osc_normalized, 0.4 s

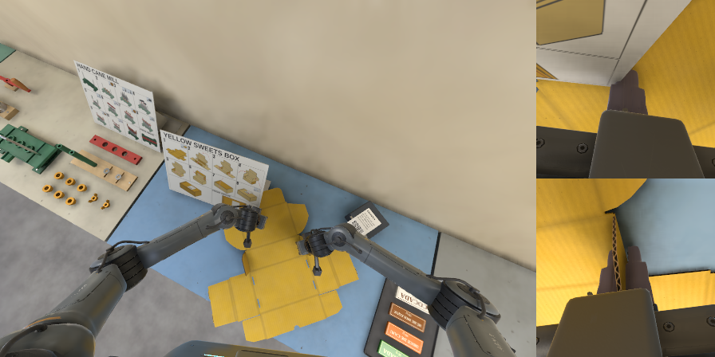R 290 -134 27, 2 10 -99, 36 -93 -9, 7. L 380 64 40, 21 -13 -97, -26 -96 7, 0. Base. Camera 215 6 944, 36 4 -93, 10 -99 0

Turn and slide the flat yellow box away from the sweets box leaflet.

[0.026, 0.049, 0.006, 0.000, 0.000, 0.000, 1.00, -0.006, -0.002, -0.078, 0.000, 0.000, 0.000, 1.00, 0.000, 0.000, 0.000]
